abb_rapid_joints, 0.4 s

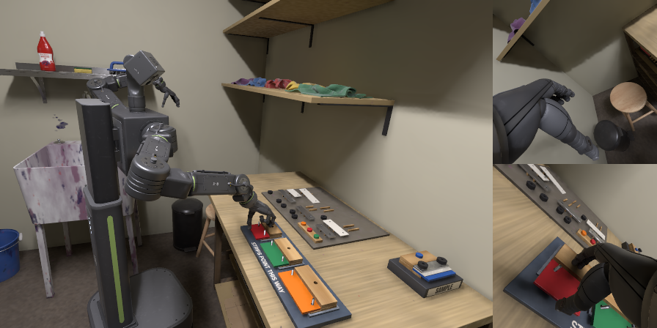R joints 95 124 -114 127 53 -42 37, 306 -500 53, 2 0 -100, 95 -32 2, 62, tips 13 2 104, 20 76 105, 5 78 105, -8 34 53, -19 34 47. L joints 39 119 -16 109 115 -69 10, 378 448 373, 0 0 -100, -100 0 0, 81, tips 13 10 103, 18 -89 104, 3 -90 105, -11 -90 102, -24 -88 86. Torso joints 670. Base. Camera -272 -1113 559, 60 74 -31, 79 -62 6
T_ROB_R: MoveAbsJ [94.6,123.6,-114.0,126.9,53.4,-41.9,36.8], vmax, fine, tool0;
T_ROB_R: g_MoveTo 62.2;
T_ROB_R: Set_thumb [12.7,2.2,104.3];
T_ROB_R: Set_index [20.1,75.8,105.2];
T_ROB_R: Set_middle [5.1,78.1,105.1];
T_ROB_R: Set_ring [-8.5,34.5,53.0];
T_ROB_R: Set_little [-18.6,33.9,46.7];
T_ROB_L: MoveAbsJ [38.7,119.1,-16.2,109.2,114.7,-68.8,9.9], vmax, fine, tool0;
T_ROB_L: g_MoveTo 80.6;
T_ROB_L: Set_thumb [12.6,10.4,103.3];
T_ROB_L: Set_index [17.7,-89.1,104.2];
T_ROB_L: Set_middle [3.4,-89.6,105.2];
T_ROB_L: Set_ring [-10.5,-90.1,102.1];
T_ROB_L: Set_little [-23.6,-87.9,85.7];
Set_torso [670.3];
Set_base [0.0,0.0,0.0];

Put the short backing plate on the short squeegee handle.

T_ROB_R: MoveAbsJ [95.2,117.8,-105.6,128.6,57.8,-51.0,40.4], vmax, fine, tool0;
T_ROB_R: g_MoveTo 49.8;
T_ROB_R: Set_thumb [12.7,8.2,104.3];
T_ROB_R: Set_index [20.1,70.3,105.2];
T_ROB_R: Set_middle [5.1,71.0,105.0];
T_ROB_R: Set_ring [-8.5,34.1,55.1];
T_ROB_R: Set_little [-17.5,32.8,49.8];
T_ROB_L: MoveAbsJ [38.4,119.1,-15.8,109.0,114.7,-68.9,9.9], vmax, fine, tool0;
Set_torso [669.2];
Set_base [0.0,-0.1,0.0];
